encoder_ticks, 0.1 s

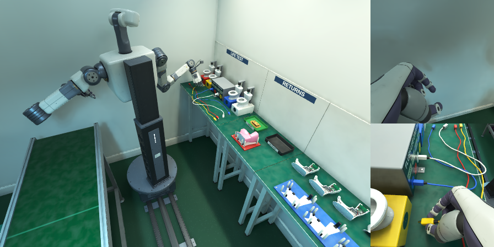R joints 25 12 79 96 -58 -101 126, 122 -685 43, -6 -54 -84, -84 48 -25, 1, tips 11 35 124, 16 57 126, 7 45 63, -10 43 56, -22 42 51. L joints -9 69 -12 131 67 -39 41, 400 202 125, -10 -57 -82, -98 17 0, 12, tips 15 -28 124, 15 -65 125, 6 -44 74, -10 -40 66, -22 -39 59. Torso joints 723. Base. Camera -1088 403 894, 63 -46 -63, -60 -80 -2
2328,2187,2951,3145,1386,901,3477,1,11,35,124,16,57,126,7,45,63,-10,43,56,-22,42,51,1940,2837,1914,3536,2814,1602,2509,12,15,-28,124,15,-65,125,6,-44,74,-10,-40,66,-22,-39,59,723,0,0,2048

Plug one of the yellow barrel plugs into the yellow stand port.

2339,2206,2958,3115,1374,897,3496,0,16,49,120,18,42,120,7,45,62,-10,43,56,-22,42,51,1942,2836,1913,3536,2813,1601,2510,12,15,-28,124,14,-66,125,6,-44,75,-10,-41,67,-21,-39,60,723,0,0,2048
